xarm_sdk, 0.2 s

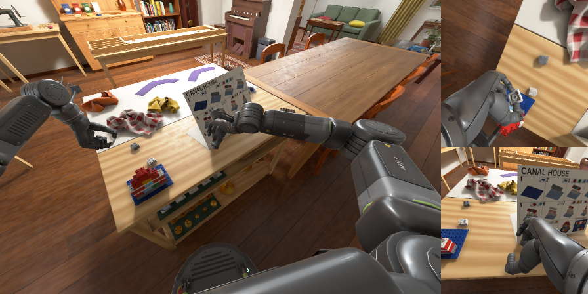R 507 -79 149, -5 47 -88, 100 6 -3, 28, tips 16 17 107, 16 77 108, 6 44 74, -10 40 66, -22 39 60. L 572 282 165, -7 -74 -66, 2 -67 75, 16, tips 17 -25 107, 17 -67 107, 6 -45 64, -10 -41 58, -22 -41 53. Base. Head -13 46. Camera 96 -18 588, 64 -16 -75, -23 -97 1
right.set_servo_cartesian([507.3, -78.5, 149.3, -178.3, -28.0, 92.8])
right.set_gripper_position(249)
right.move_thumb(16.4, 17.1, 107.0)
right.move_index(16.3, 76.7, 107.7)
right.move_middle(5.9, 43.6, 74.4)
right.move_ring(-9.9, 40.1, 65.9)
right.move_little(-21.5, 39.1, 60.1)
left.set_servo_cartesian([571.6, 282.0, 164.6, 131.7, 3.5, -2.3])
left.set_gripper_position(145)
left.move_thumb(16.9, -24.6, 106.5)
left.move_index(17.2, -67.1, 107.5)
left.move_middle(6.1, -44.7, 64.1)
left.move_ring(-10.3, -41.3, 57.6)
left.move_little(-21.7, -41.1, 52.6)
base.move(0.0, 0.0, 0.0)
head.move(-13.4, 46.0)

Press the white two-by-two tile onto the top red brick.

right.set_servo_cartesian([522.2, -43.9, 151.9, -176.6, -37.1, 89.9])
right.set_gripper_position(247)
right.move_thumb(16.5, 17.0, 106.9)
right.move_middle(5.9, 43.6, 73.7)
right.move_ring(-9.9, 40.1, 65.7)
right.move_little(-21.3, 39.1, 60.2)
left.set_servo_cartesian([577.6, 258.1, 169.0, 122.1, 4.5, -2.0])
left.set_gripper_position(108)
left.move_thumb(16.6, -26.2, 105.4)
left.move_index(17.7, -62.9, 106.0)
left.move_middle(6.1, -44.7, 64.0)
left.move_ring(-10.5, -41.5, 57.3)
left.move_little(-21.1, -40.3, 53.1)
base.move(0.3, 0.0, 0.0)
